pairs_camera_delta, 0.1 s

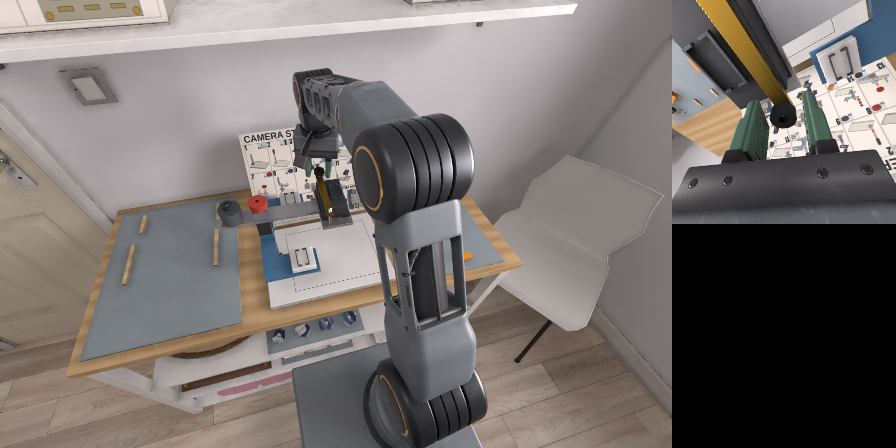R -42 -132 687, 0 65 76, -100 -6 5, 36. Base. Head -15 50. Camera 737, 0 -64 -77

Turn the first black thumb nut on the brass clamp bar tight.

position x=+0 y=+0 z=+0 rotation rx=+0.5 ry=-6.7 rz=-8.0 | head pan=+0.1 tilt=+0.0
